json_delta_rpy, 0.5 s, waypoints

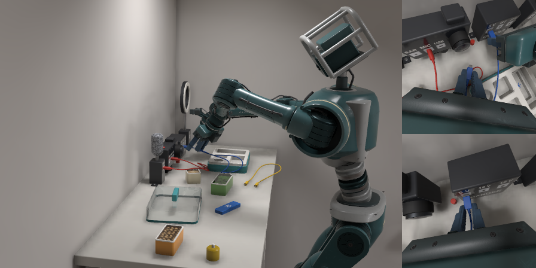R 681 -168 60, 55 15 -82, 24 -97 -1, 15. L 583 -66 96, 52 -21 -83, -35 -94 1, 12. Base. Camera -260 1767 666, 40 -88 -25, -91 -42 2

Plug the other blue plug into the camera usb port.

{"right": {"position": {"x": 12.9, "y": 3.2, "z": -1.1}, "rotation": {"roll": 0.0, "pitch": -0.5, "yaw": -0.1}, "grip": 0.00}, "left": {"position": {"x": 0.9, "y": 0.1, "z": -0.7}, "rotation": {"roll": 0.0, "pitch": 0.1, "yaw": 0.0}, "grip": 0.00}, "base": {"forward": 0.0, "left": 0.1, "turn_left": 0.0}}
